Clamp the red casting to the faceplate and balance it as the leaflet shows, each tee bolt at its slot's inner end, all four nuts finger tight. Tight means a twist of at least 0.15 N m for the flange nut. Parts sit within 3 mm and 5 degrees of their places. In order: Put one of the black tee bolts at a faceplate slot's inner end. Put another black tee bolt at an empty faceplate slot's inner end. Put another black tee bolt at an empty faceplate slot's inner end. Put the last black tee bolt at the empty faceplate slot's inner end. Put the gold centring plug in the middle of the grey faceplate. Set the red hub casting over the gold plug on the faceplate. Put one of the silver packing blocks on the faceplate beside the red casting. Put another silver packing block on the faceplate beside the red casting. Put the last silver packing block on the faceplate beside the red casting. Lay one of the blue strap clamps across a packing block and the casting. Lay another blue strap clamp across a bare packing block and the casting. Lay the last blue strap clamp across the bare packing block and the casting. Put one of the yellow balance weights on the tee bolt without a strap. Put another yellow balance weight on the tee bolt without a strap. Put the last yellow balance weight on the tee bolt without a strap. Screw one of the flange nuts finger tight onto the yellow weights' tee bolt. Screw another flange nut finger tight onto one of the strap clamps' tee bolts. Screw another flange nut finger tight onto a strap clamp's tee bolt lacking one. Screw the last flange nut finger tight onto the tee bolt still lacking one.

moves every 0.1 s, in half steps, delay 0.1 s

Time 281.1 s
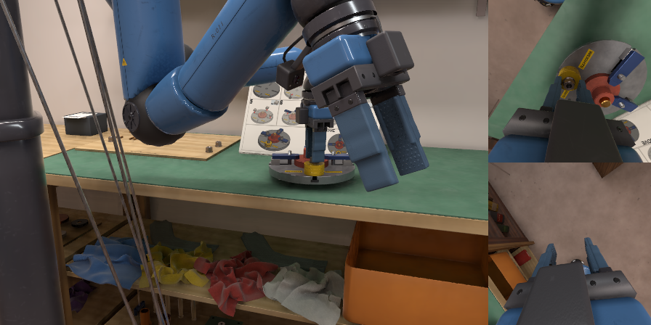C516 R534532350533589469432500427057e467525413 L540568508500600500479500598027e460512509

hold
L498498501500492500500
L500498500500452500500
L500500500500410500500
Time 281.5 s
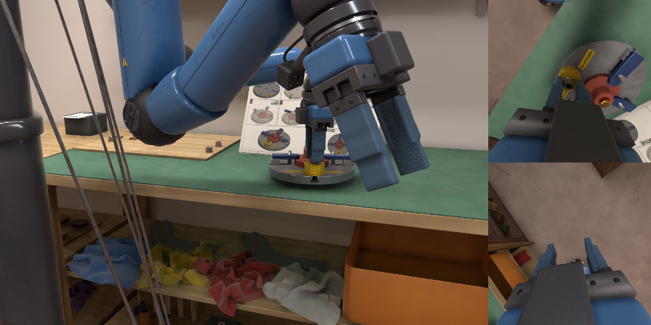C516 R534532350533589469432500427057e467525413 L540568508500600500471500596027e460512509

L500500500500390500500
L500500500500386500500
L500500500500386500500
L500500500500386500500
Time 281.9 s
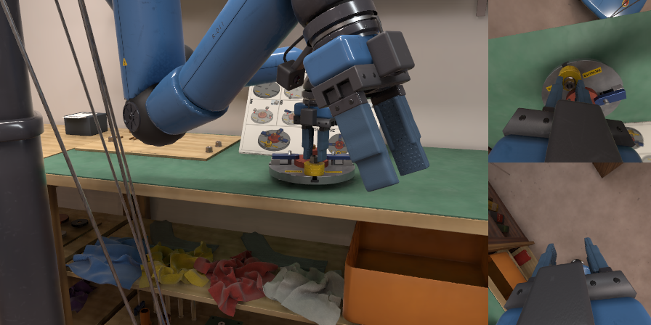C516 R534532350533589469432500427057e467525413 L540568508500600500410500544027e460512509

L500500500500386500500
L500498500500386500500
L498498501500386500500
L497500499500386500500
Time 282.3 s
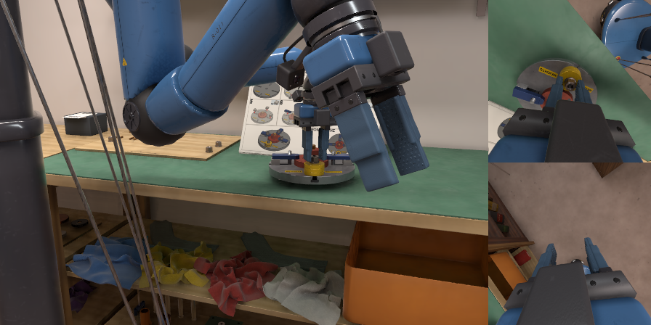C516 R534532350533589469432500427057e467525413 L540568508500600500409500459027e460512509

L499500498500388500500
L500500500500388500500
L500500500500386500500
L500500500498386501500
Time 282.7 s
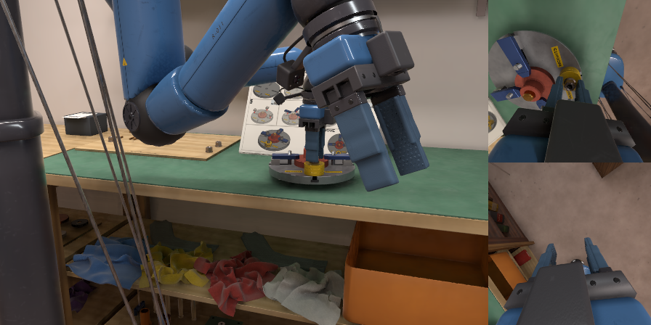C516 R534532350533589469432500427057e467525413 L540568508500600500472500404027e460512509

L500500500498386501500
L500498500500386500500
L500498500500386500500
L498500501500386500500
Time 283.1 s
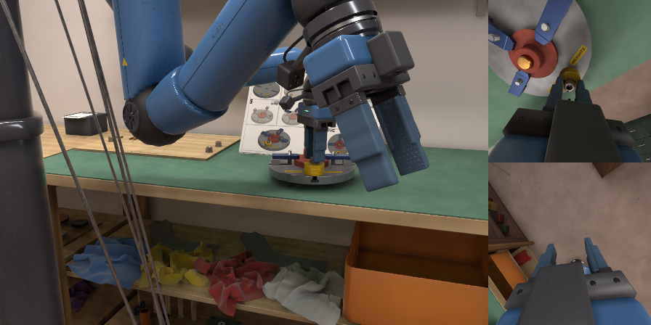C516 R534532350533589469432500427057e467525413 L540568508500600500556500417027e460512509

L498500501500386500500
L500500500500386500500
L500500500500388500500
L500500500500386500500
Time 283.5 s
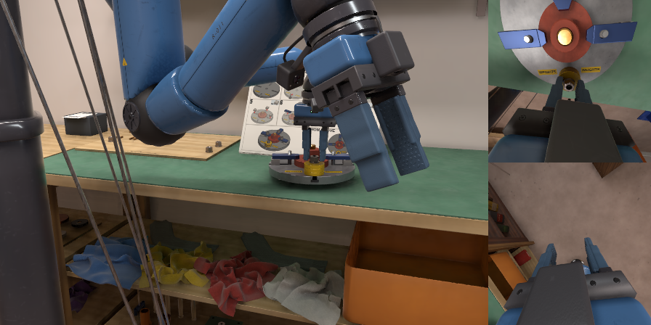C516 R534532350533589469432500427057e467525413 L540568508500600500599500490027e460512509

L500498500500386500500
L500498500500394500473
L500500500500434500500
L500500500
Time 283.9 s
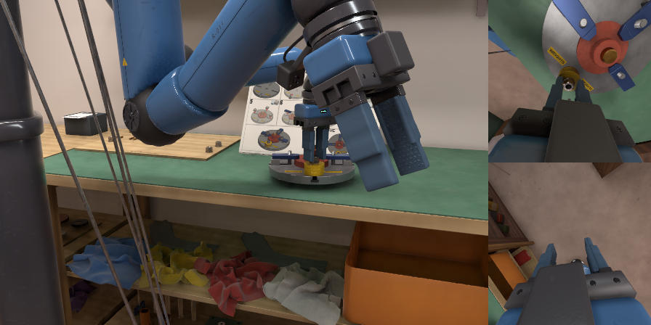C516 R534532350533589469432500427057e467525413 L540568508500600500577500564027e460512509

hold
hold
hold
L500498500500508500500
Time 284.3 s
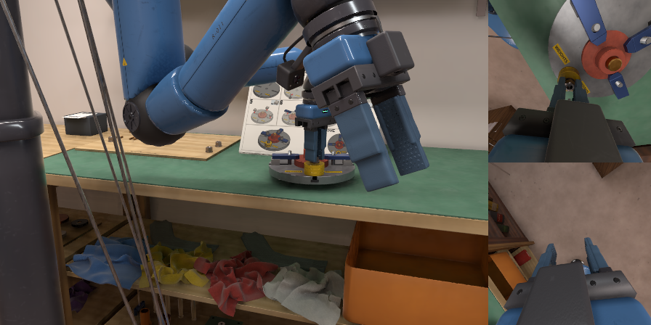C516 R534532350533589469432500427057e467525413 L540568508500600500574500567018e460512509

L500498500500548500500
L500498500500592500500
L500498500500610500500
L500498500500612500500
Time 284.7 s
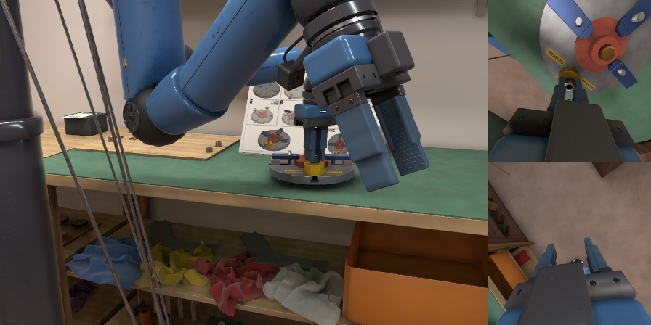C516 R534532350533589469432500427057e467525413 L540568508500600500597500526018e460512509

L498500501500614500500
L498500501500614500500
L499500503500614500500
L499500503500614500500
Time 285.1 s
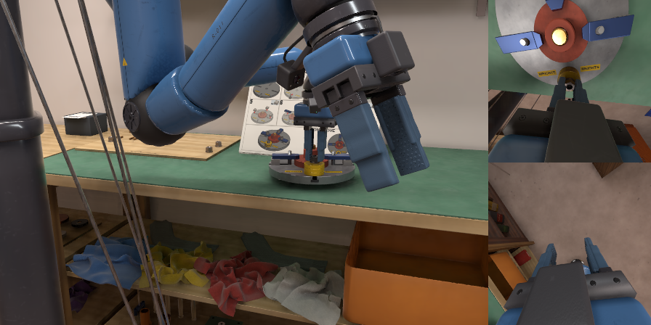C516 R534532350533589469432500427057e467525413 L540568507500600500582500443018e460512509

L499500503502614499500
L501500502502614499500
L501500502502614499500
L501498502502614499500
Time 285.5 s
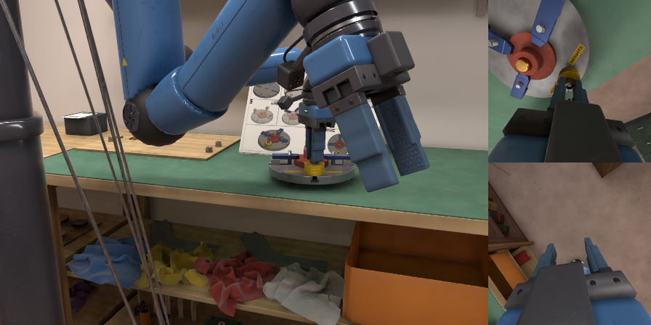C516 R534532350533589469432500427057e467525413 L540569507500600499509499400018e460512509

L501498502502614499500
L501500502502614499500
L501500502502614499500
L501498502502614499500
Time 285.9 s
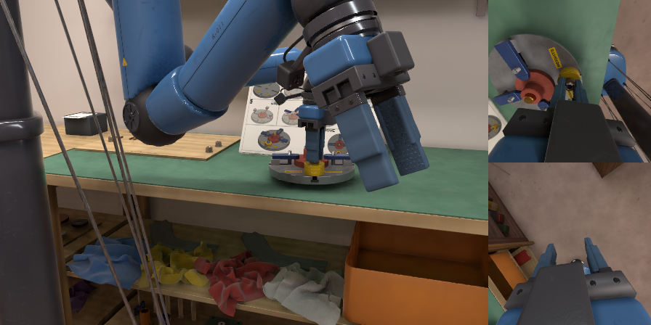C516 R534532350533589469432500427057e467525413 L540569507500600499429499429018e460512509

L501498502502614499500
L501498502500614500500
L501500504500614500500
L501500502501614497500
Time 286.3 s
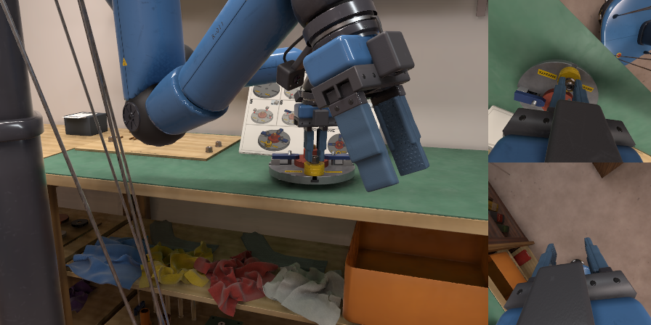C516 R534532350533589469432500427057e467525413 L539569507499600499400499509018e460512509

L501500502501614497500
L501498502501614497500
L501498502499614498500
L501500502500606500500
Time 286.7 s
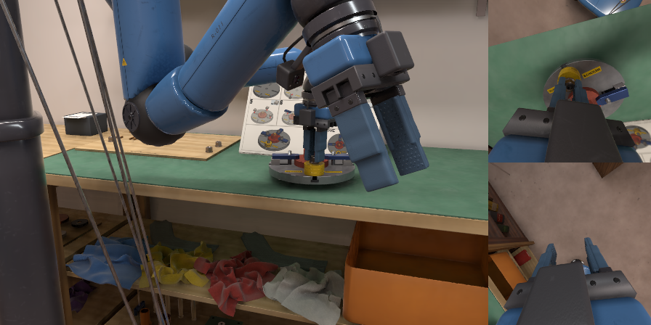C516 R534532350533589469432500427057e467525413 L539569507500600499443500582018e460512509

L503500501502564499500
L503500501501522497500
hold
hold
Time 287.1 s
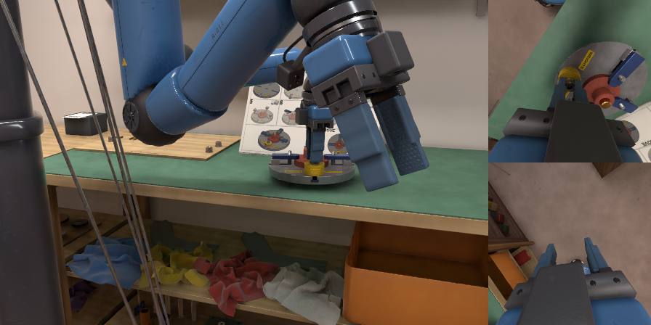C516 R534532350534589469432500427057e467525413 L539569508500600499479500598018e460512509

L501498502502498499514
L501498502502498499509
hold
L500500500
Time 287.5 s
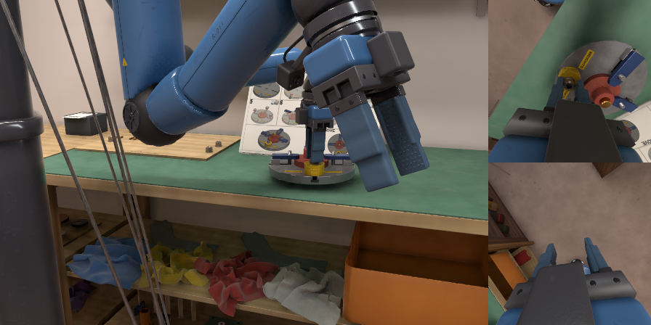C516 R534532350533589469432500427057e467525413 L540568508500600500479500598027e460512509

L500500500500492500500
L500500500500452500500
L499500498500408500500
L499500498500390500500
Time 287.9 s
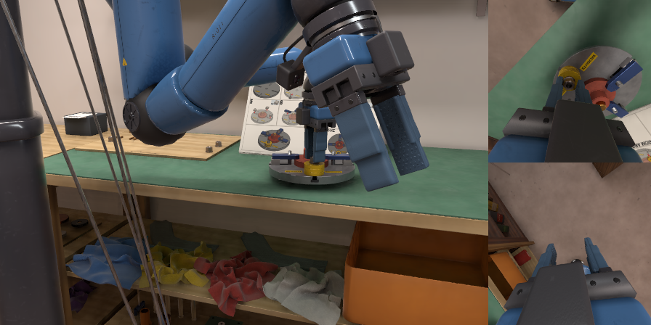C516 R534532350533589469432500427057e467525413 L540569508500600500445500584027e460512509

L500500500500388500500
L498500501500386500500
L498500501500386500500
L500498500500386500500
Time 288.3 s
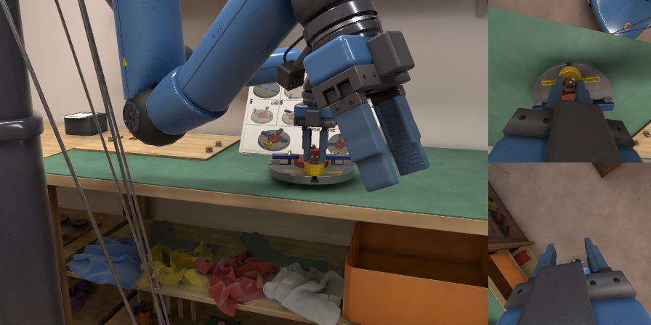C516 R534532350533589469432500427057e467525413 L540569508500600500401500512027e460512509

L500498500500386500500
L500500500500386500500
L500500500500388500500
L500500500500386500500
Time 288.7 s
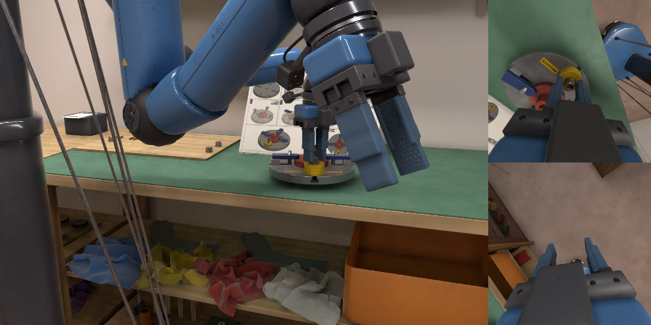C516 R534532350533589469432500427057e467525413 L540569508500600500426500432027e460512509

L500500500500386500500
L500500500500388500500
L500498500500386500500
L500498500498386501500
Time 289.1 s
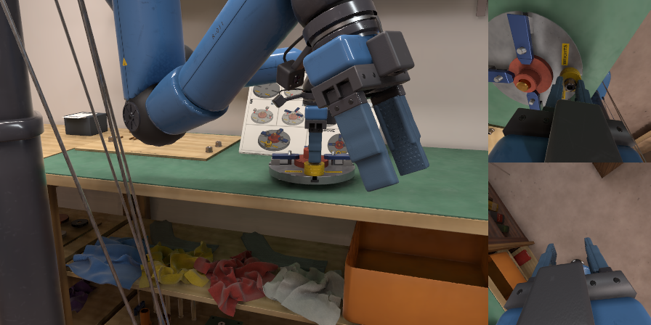C516 R534532350533589469432500427057e467525413 L540569508500600500505500400027e460512509

L500500500498386501500
L498500501500386500500
L498500501500388500500
L500500500500386500500
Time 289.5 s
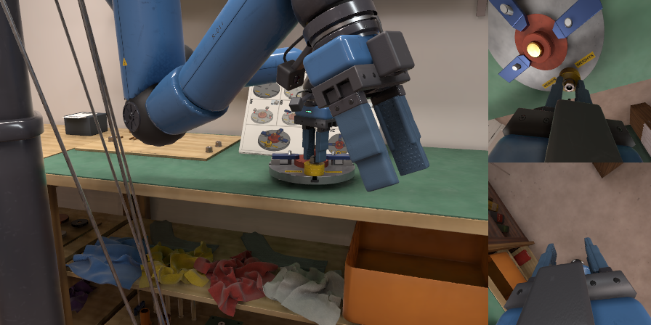C516 R534532350533589469432500427057e467525413 L540569508500600500580500439027e460512509

L500500500500386500500
L499498498500386500500
L499498498500386500500
L500500500500386500500
